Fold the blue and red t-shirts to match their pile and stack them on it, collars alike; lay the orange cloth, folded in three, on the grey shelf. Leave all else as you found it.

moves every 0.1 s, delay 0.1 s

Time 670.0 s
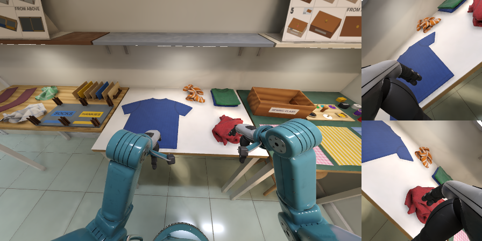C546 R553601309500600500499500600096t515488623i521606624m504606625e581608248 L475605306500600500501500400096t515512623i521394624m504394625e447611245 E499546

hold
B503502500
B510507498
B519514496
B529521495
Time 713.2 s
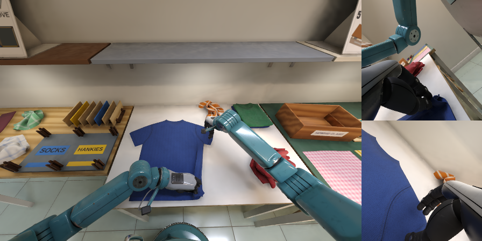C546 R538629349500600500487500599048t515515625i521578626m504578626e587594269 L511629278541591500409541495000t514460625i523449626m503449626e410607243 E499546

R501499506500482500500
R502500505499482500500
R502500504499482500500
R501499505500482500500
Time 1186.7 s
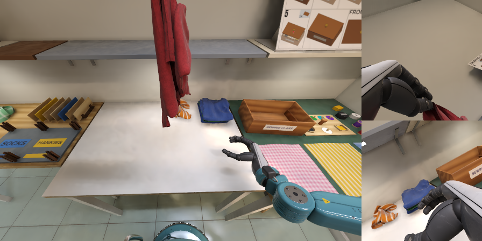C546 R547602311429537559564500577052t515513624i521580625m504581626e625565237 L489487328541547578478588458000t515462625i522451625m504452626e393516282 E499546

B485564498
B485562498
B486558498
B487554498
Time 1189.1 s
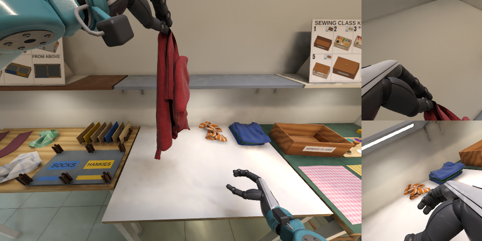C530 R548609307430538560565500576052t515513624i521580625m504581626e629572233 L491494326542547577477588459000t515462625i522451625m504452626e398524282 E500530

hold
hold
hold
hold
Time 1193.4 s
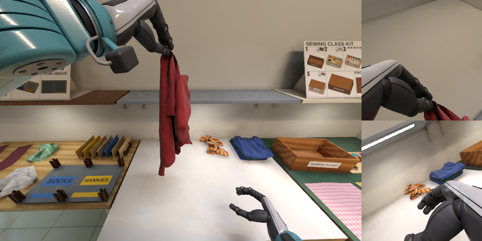C528 R548609307429538559563497577051t515514624i521580625m504580626e629572233 L491495326543547577477588459000t515462625i522451625m504452626e398525282 E500528

R496486503509490492500t500501500i500499500m500499500
R497484504510489491500t501510499i500493499m500495499
R497484504510489491500t500496500i500501500m500499500
R496484504509489491500
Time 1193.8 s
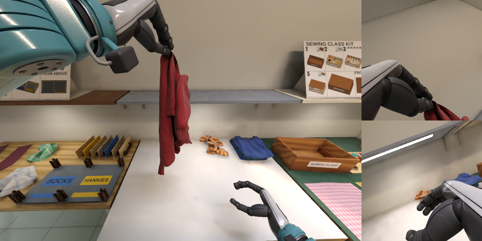C528 R547603309426540554550480584039t516522624i521574625m504576625e631567232 L491495326543547577477588459000t515462625i522451625m504452626e398525282 E500528

R496484504510489491500i500503501
R496484504510489491500
R496484504510489491500
R496483504510489492500
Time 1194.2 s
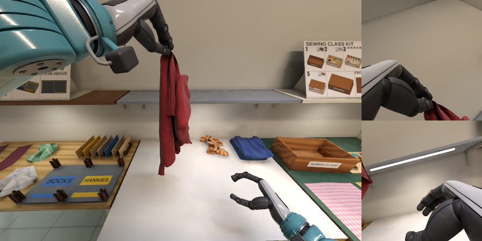C528 R545597310423543547532462587044t515517624i521576626m504576625e632563232 L491495326543547577477588459000t515462625i522451625m504452626e398525282 E500528

R496483504510489492500
R496483504510489491500
R496484504510489491500
R495484504510489491500
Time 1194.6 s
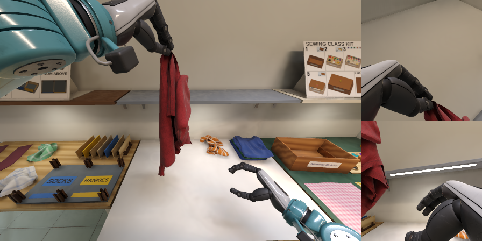C528 R543589312422547541511446583044t515517624i521576626m504576625e633559231 L491495326543547577477588459000t515462625i522451625m504452626e398525282 E500528

R495484504509490492500
R496486503508492493500
R497490502506493494500e499503500
R496491502505493495500e498512498
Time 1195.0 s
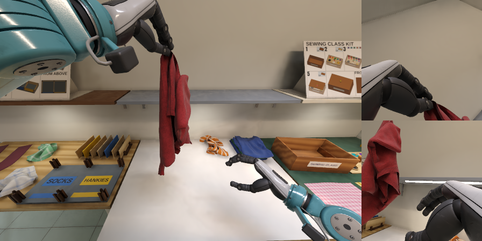C528 R541583313423552537493435576044t515517624i521576626m504576625e633559232 L491495326543547577477588459000t515462625i522451625m504452626e398525282 E500528

R496491502505493495500e496523495
R497489503507493494500e493535492
R498486504508493493500e489542494
R498484504509491492500e487537501
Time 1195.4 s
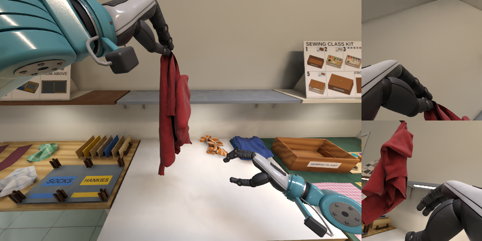C528 R540580314424556533479431569044t515517624i521576626m504576625e630572229 L491495326543547577477588459000t515462625i522451625m504452626e398525282 E500528

R497483504510490492500
R495482504510489492500
R495483504510489491500
R495483503510489491500
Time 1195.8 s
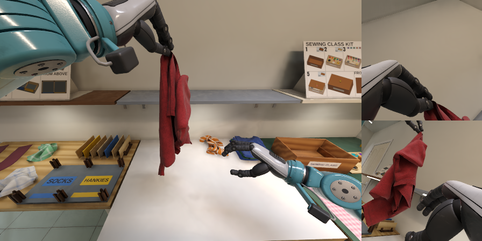C528 R538573316426561530460426554044t515517624i521576626m504576625e625581235 L491495326543547577477588459000t515462625i522451625m504452626e398525282 E500528

R495483503510489491500
R495483503510489491500
R495484503509490491500
R496488503507492493500
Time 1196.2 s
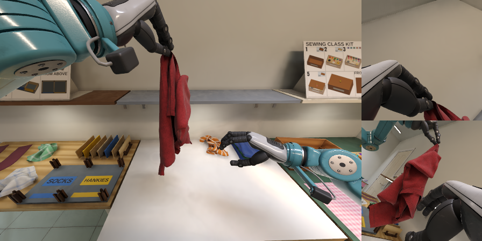C528 R536566317431567527443426535044t515517624i521576626m504576625e622581246 L491496326542547577477588459000t515462625i522451625m504453626e398525282 E500528

R498491502505494495500
R499495501503496497500
hold
hold
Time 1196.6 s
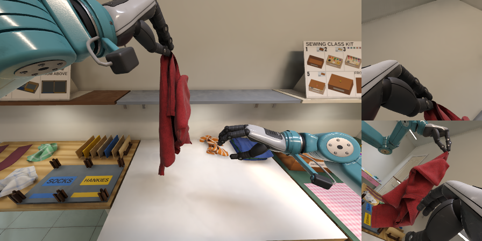C528 R536563317433570526435428525044t515517624i521576626m504576625e620581250 L491496326543547577477588459000t515462625i522451625m504453626e398525282 E500528

hold
L500529500
L497543500
L483482502e490493489
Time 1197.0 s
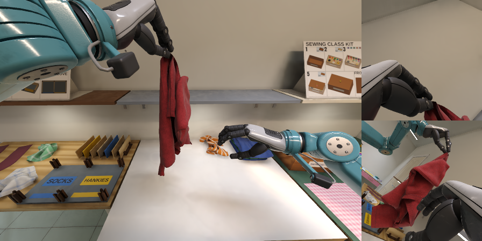C527 R536563317433570526435428525044t515517624i521576626m504576625e620581250 L491503326543547577477588459000t515462625i522451625m504453626e396531283 E500528

L473414501e495457480
L491466496e497482491
Re500500500 L518571497e500535512
L513560503
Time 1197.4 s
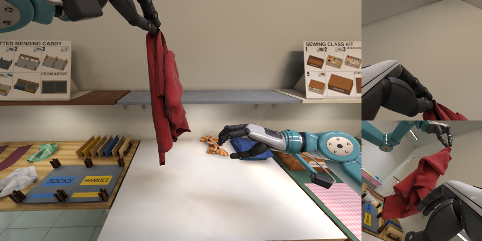C527 R536563318433569526435428525044t515517624i521576626m504576625e620581251 L486493326542547577477588459000t515462625i522450625m504452626e394529281 E500528

L489455502
L482421495e500459484
L504510494e498503500
Re500500500 L520585502e501541516
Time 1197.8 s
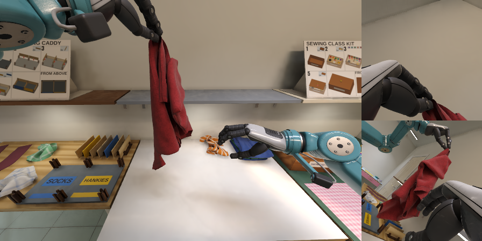C527 R536562318433569526435428525044t515517624i521576626m504576625e620581251 L485486326542546578478589459000t515462625i522450625m504452626e394524280 E500528

Re500501500 L505524504e500511504
L481422499500500500500e501461485
L489447493e499474490
L516554496e502526512
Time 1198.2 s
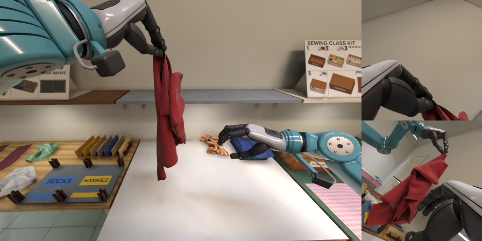C527 R536562317433570526435428525044t515517624i521576626m504576625e620580250 L484485326542546578478589459000t515462625i522450625m504452626e394521278 E500528

L524573505e506533518
L514504502e510498507
L504463496
L500475495
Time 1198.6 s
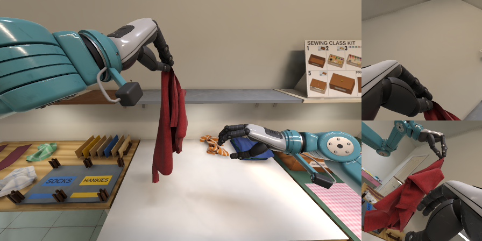C528 R536563317433570526435428525044t515517624i521576626m504576625e620580250 L491498326542547578478588459000t515462625i522450625m504452626e397525281 E500528

hold
hold
hold
hold
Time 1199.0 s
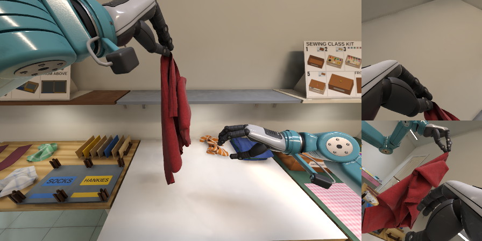C528 R536563317433570526435428525044t515517624i521576626m504576625e620581250 L491496326542547577477588459000t515462625i522450625m504452626e398524281 E500528

hold
hold
hold
hold
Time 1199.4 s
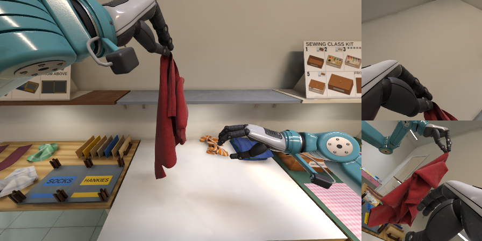C528 R536563317433570526435428525044t515517624i521576626m504576625e620581250 L491496326542547577477588459000t515462625i522450625m504452626e398524282 E500528

hold
hold
hold
hold
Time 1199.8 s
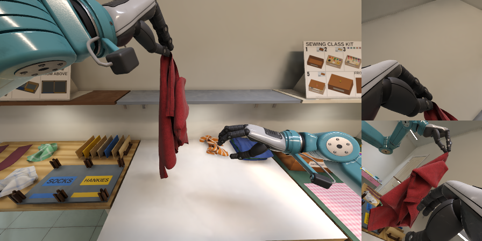C528 R536563317433570526435428525044t515517624i521576626m504576625e620581250 L491496326542547577477588459000t515462625i522450625m504452626e398524282 E500528

hold
hold
hold
hold
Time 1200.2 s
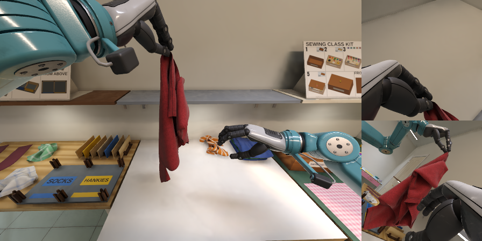C528 R536563317433570526435428525044t515517624i521576626m504576625e620581250 L491496326542547577477588459000t515462625i522450625m504452626e398524282 E500528

hold
hold
hold
hold
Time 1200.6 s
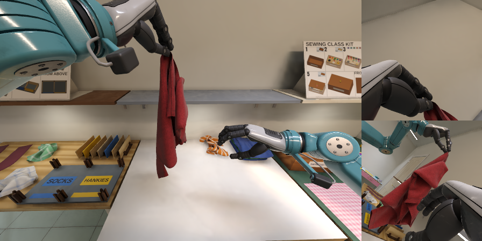C528 R536563317433570526435428525044t515517624i521576626m504576625e620581250 L491496326542547577477588459000t515462625i522450625m504452626e398524282 E500528

hold
hold
hold
hold
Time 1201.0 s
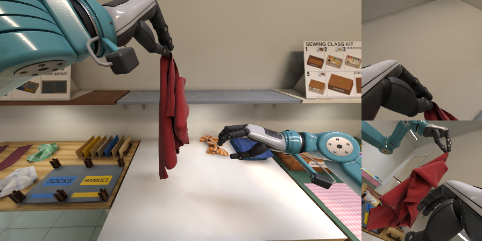C528 R536563317433570526435428525044t515517624i521576626m504576625e620581250 L491496326542547577477588459000t515462625i522450625m504452626e398524282 E500528

hold
hold
hold
hold
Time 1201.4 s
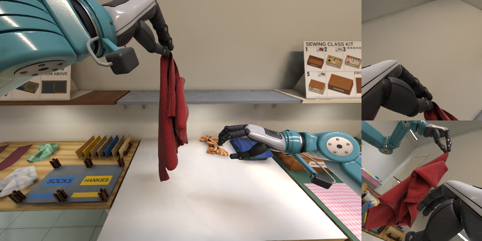C528 R536563317433570526435428525044t515517624i521576626m504576625e620581250 L491496326542547577477588459000t515462625i522450625m504452626e398524282 E500528

hold
hold
hold
hold
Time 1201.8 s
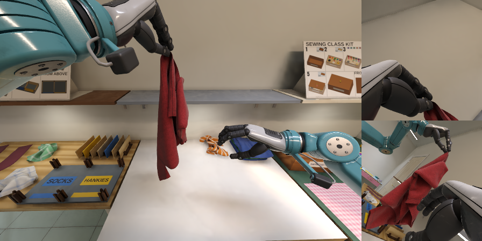C528 R536563317433570526435428525044t515517624i521576626m504576625e620581250 L491496326542547577477588459000t515462625i522450625m504452626e398524282 E500528

hold
hold
hold
hold
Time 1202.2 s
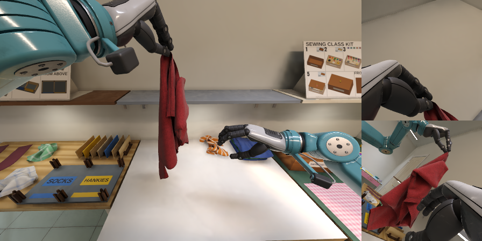C528 R536563317433570526435428525044t515517624i521576626m504576625e620581250 L491496326542547577477588459000t515462625i522450625m504452626e398524282 E500528

hold
hold
hold
hold
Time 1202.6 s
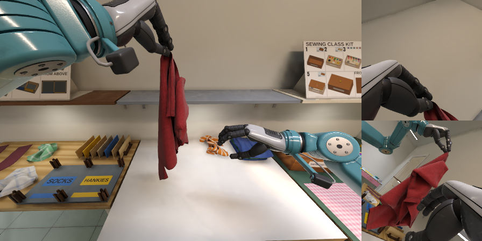C528 R536563317433570526435428525044t515517624i521576626m504576625e620581250 L491496326542547577477588459000t515462625i522450625m504452626e398524282 E500528

hold
hold
hold
hold
hold
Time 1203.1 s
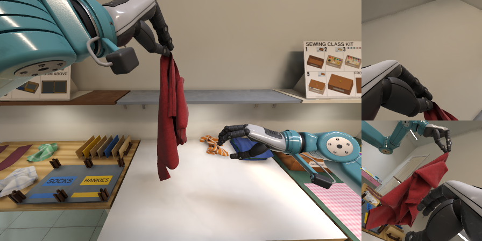C528 R536563317433570526435428525044t515517624i521576626m504576625e620581250 L491496326542547577477588459000t515462625i522450625m504452626e398524282 E500528

hold
hold
hold
hold
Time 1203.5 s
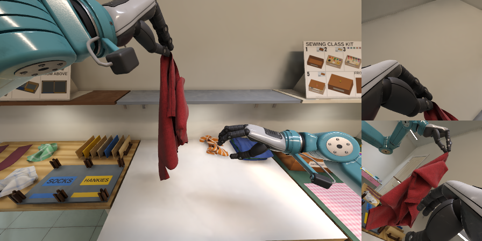C528 R536563317433570526435428525044t515517624i521576626m504576625e620581250 L491496326542547577477588459000t515462625i522450625m504452626e398524282 E500528

hold
hold
hold
hold
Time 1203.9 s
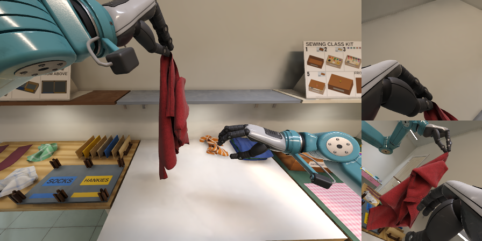C528 R536563317433570526435428525044t515517624i521576626m504576625e620581250 L491496326542547577477588459000t515462625i522450625m504452626e398524282 E500528

hold
hold
hold
hold
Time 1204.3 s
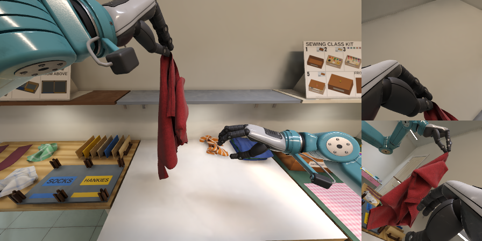C528 R536563317433570526435428525044t515517624i521576626m504576625e620581250 L491496326542547577477588459000t515462625i522450625m504452626e398524282 E500528

hold
hold
hold
hold
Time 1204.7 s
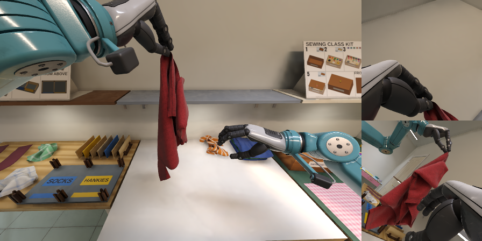C528 R536563317433570526435428525044t515517624i521576626m504576625e620581250 L491496326542547577477588459000t515462625i522450625m504452626e398524282 E500528

hold
hold
hold
hold
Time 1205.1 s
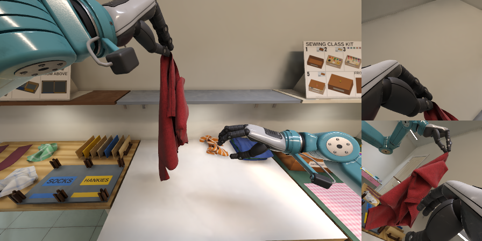C528 R536563317433570526435428525044t515517624i521576626m504576625e620581250 L491496326542547577477588459000t515462625i522450625m504452626e398524282 E500528

hold
hold
hold
hold
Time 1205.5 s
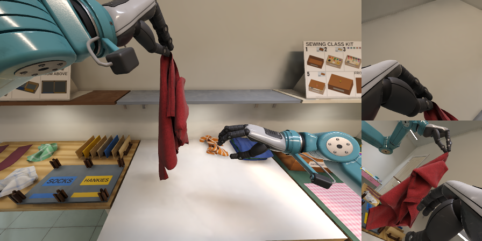C528 R536563317433570526435428525044t515517624i521576626m504576625e620581250 L491496326542547577477588459000t515462625i522450625m504452626e398524282 E500528

hold
hold
hold
hold
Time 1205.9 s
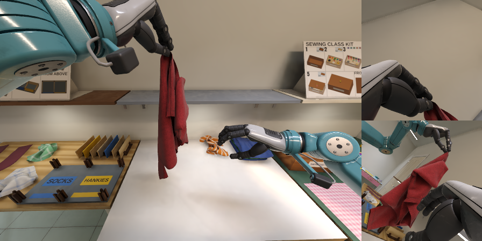C528 R536563317433570526435428525044t515517624i521576626m504576625e620581250 L491496326542547577477588459000t515462625i522450625m504452626e398524282 E500528

hold
hold
hold
hold
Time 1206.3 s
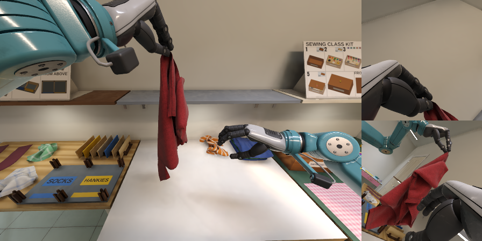C528 R536563317433570526435428525044t515517624i521576626m504576625e620581250 L491496326542547577477588459000t515462625i522450625m504452626e398524282 E500528

hold
L499500500500503500500
L498500500500507500500
L496500501500510500500
L496500502500513500500
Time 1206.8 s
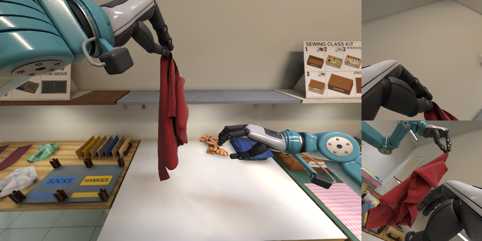C528 R536563317433570526435428525044t515517624i521576626m504576625e620581250 L491496326547547574474588460000t515462625i522450625m504452626e394527280 E500528

L496500501500514500500
L496500501500514500500
L495499501500514500500
L495500501500514500500
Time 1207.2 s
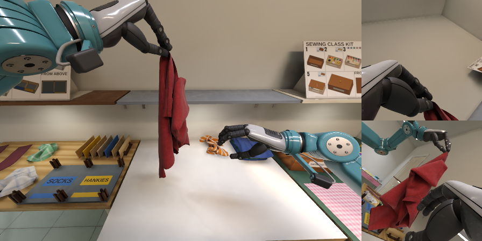C528 R536563317433570526435428525044t515517624i521576626m504576625e620581250 L490496326561548563466588466000t515462625i522450626m504452626e389531277 E500528

L496501501500513500500
Re500500501 L496501502500513500500e491497490
L496500502500514499500
L495499502500514499500
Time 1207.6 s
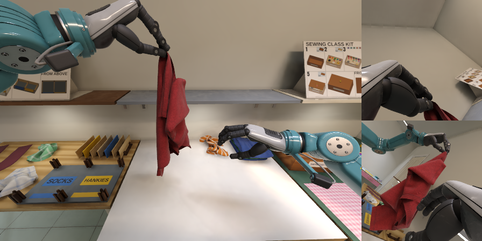C528 R536563317433570526435428525044t515517624i521576626m504576625e620581250 L488496326572548550460588474000t515462625i522450626m504453626e385530273 E500528

L496499502500513500500
L497499502500513500500
L497500501500514500500
L497500501500515500500
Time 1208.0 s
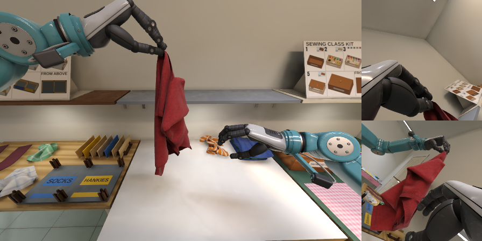C528 R536563317433570526435428525044t515517624i521576626m504576625e620580250 L487495326581547535457588482000t515462625i522450626m504453626e388538278 E500528

L497500501500514500500
L497500502500514500500
L497500502500514500500
L497500502500514500500
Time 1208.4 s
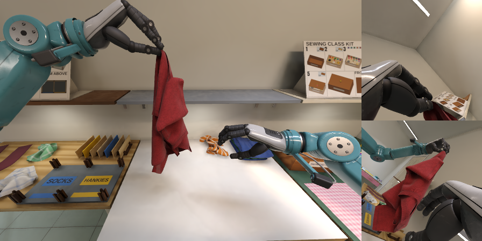C528 R536563317433570526435428525044t515517624i521576626m504576625e620580250 L485495326587547517454588491000t515462625i522450626m504453626e396544285 E500528

L497500501500514500500
L497500501500514500500e517499510
L497500502500513500500
L498500502500513500500
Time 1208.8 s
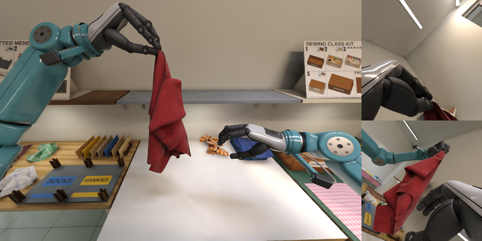C528 R536562317433570526435428525044t515517624i521576626m504576625e620580250 L484495326588547499453588501000t515462625i522450626m504453626e404545289 E500528

L499500501500510500500e519499509
L499500501500507500500
hold
hold
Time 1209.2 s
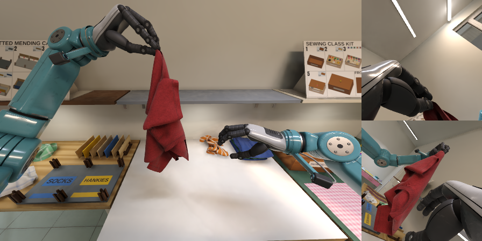C528 R536563317433570526435428525044t515517624i521576626m504576625e620580250 L483495326587547487454588507000t516462625i522450626m504453626e410544292 E500528

hold
hold
hold
hold
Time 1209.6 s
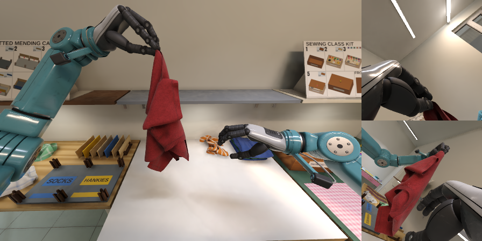C528 R536563317433570526435428525044t515517624i521576626m504576625e620580250 L483495326587547487454588507000t516462625i522450626m504453626e410544292 E500528

hold
hold
hold
hold
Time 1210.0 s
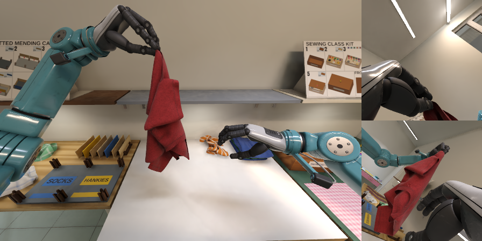C528 R536563317433570526435428525044t515517624i521576626m504576625e620580250 L483495326587547487454588507000t515462625i522450626m504453626e410544292 E500528

hold
hold
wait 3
R499498501497501502500t500501501i500498500m500499501
R499495502493501504500t500502500m500499500
